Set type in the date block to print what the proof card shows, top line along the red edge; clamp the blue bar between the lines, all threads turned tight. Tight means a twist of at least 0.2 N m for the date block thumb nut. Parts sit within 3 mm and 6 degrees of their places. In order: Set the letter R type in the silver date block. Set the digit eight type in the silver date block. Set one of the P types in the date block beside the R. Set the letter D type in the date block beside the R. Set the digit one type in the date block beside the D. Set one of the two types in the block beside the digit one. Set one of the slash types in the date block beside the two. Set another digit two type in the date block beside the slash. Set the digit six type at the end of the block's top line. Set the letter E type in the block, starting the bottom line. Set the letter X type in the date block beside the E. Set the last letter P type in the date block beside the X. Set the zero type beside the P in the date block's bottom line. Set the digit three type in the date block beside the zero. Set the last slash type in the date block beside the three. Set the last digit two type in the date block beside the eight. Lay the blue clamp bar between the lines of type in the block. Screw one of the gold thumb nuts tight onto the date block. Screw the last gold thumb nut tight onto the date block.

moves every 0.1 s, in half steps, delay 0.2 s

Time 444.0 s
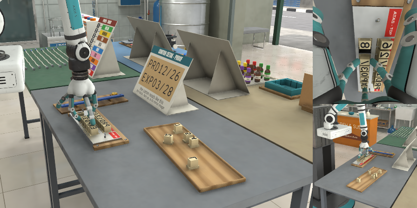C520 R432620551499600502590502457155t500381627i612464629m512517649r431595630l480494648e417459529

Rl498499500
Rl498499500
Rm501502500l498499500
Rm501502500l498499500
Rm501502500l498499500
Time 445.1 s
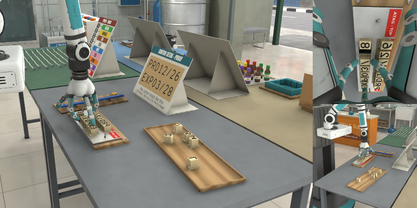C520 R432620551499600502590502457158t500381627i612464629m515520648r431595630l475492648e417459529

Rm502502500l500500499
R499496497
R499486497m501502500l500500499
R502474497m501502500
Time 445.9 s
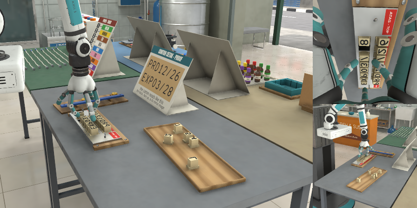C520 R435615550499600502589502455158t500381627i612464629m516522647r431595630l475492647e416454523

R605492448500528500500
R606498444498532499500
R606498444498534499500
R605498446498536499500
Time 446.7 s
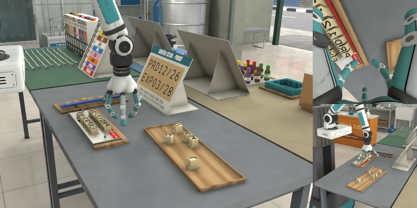C520 R482611527500600501560501420158t500381627i612464629m516522647r431595630l475492647e436460506

R602500446498534499500
R594504450498534499500
R580508457498530499500
R563512468498524499500
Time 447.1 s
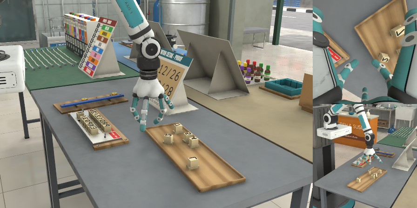C520 R502612517500600501540501408158t500381627i612464629m516522647r431595630l475492647e446467499

R538514480500516500500
R517514490500510500500
R505506496
hold
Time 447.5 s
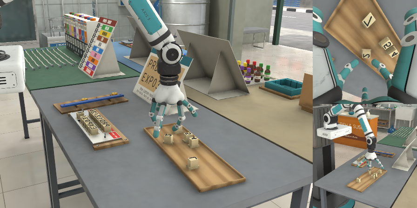C520 R514615511499600500524501403158t500381627i612464629m516522647r431595630l475492647e451474497

hold
hold
R498500499
hold
hold
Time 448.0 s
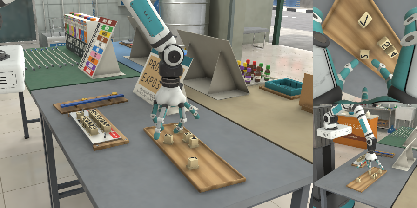C520 R514615511500600500523500403158t500381627i612464629m516522647r431595630l475492647e451474497

hold
R499514502500502500500
R499530502500504500500
R500530500
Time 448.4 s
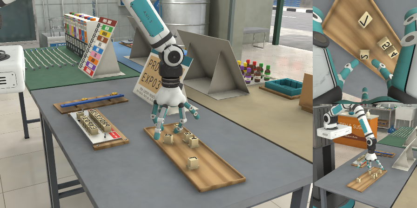C520 R514618512499600500522500403158t500381627i612464629m516522647r431595630l475492647e452475497

R498520499
R498508499
R498502499
hold
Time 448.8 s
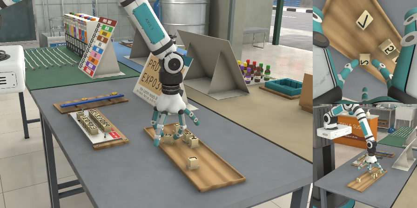C520 R514622512500600500522500402158t500381627i612464629m516522647r431595630l475492647e454478498

hold
Rm498498500l502501500
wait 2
Rm499498500l502500500
Rm499498500l502500500
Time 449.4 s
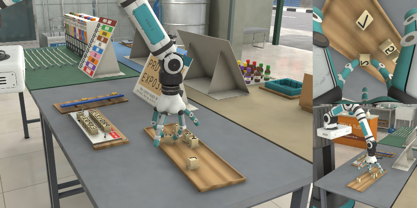C520 R514622512500600500522500402157t500381627i612464629m514519647r431595630l477493647e454478498

Rm499498500l502500500
Rm498498500l502501500
Rl502501500
Rm498498500l502501500
Rl502501500
Rm499498500l502501500
Rl502501500
R498496499m499498500
R498484499l502501500
R498470499
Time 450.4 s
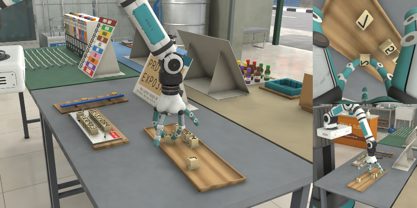C520 R514622512500600500522500402155t500381627i612464629m512517647r431595630l480493648e454478498

R498452499
R492442502l502501500
R472450512500496500500
R446464526500490500500
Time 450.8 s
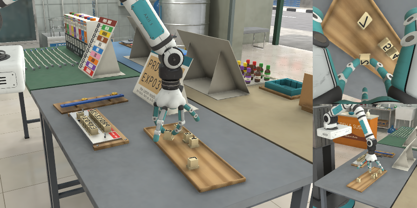C520 R514615512500600500522500402155t500381627i612464629m513516648r431595630l480493648e450472497

R419476541500482500500
R400486551500476500500
R392494555502472501500
R392498555502470501500
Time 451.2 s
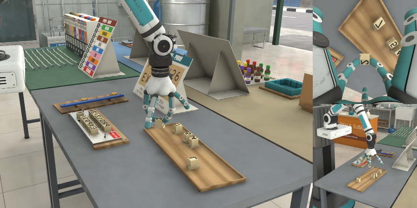C520 R501608519500600500531500405155t500381627i612464629m513516648r431595630l480494649e440462501

R392498555502468501500
R392498555502466501500
R392498555501466503500
R391498554501466503500
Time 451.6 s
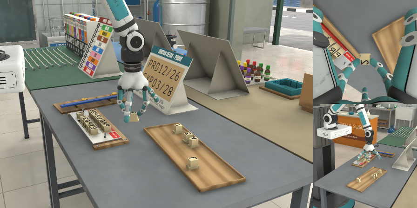C520 R477607532500600500553500415155t500381627i612464629m513516648r431595630l480494649e430456508

R392500552502466501500
R394500553503466502500
R396500553502466504500
R403502550501468503500
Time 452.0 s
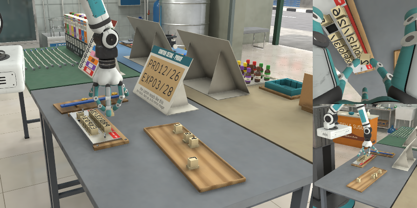C520 R453608544500600500573500432155t500381627i612464629m513516648r431595630l480494649e419452516

R419508541502472501500
R435512531502478501500
R459514518501484503500
R479514510502490501500
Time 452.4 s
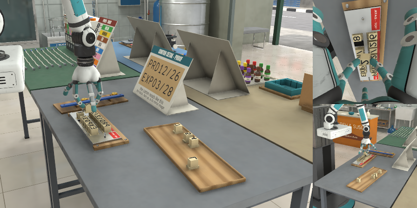C520 R434609554499600500587501450155t500381627i612464629m513516648r431595630l480494649e411452523

hold
hold
hold
hold
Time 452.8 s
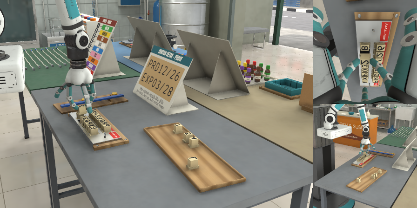C520 R430611556499600501590502455155t500381627i612464629m513516648r431595630l480494649e410453526

R498500499
hold
hold
hold
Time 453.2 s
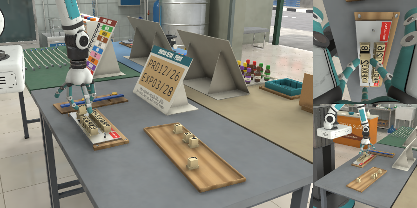C520 R430612556498600501589502455155t500381627i612464629m513516648r431595630l480494649e410454526

R499512497498502503500
R499526497497504505500
R500528500498504503500
R498524499
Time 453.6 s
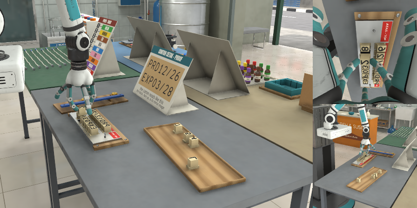C520 R430615556496600499589503454155t500381627i612464629m513516648r431595630l480494649e412456528

R499518497
R499512497
R499510497
R499508497
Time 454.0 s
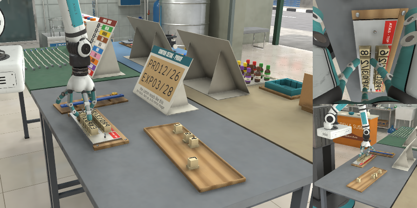C520 R430619556496600499588503453155t500381627i612464629m513516648r431595630l480494649e415459531

hold
R498500499
hold
hold
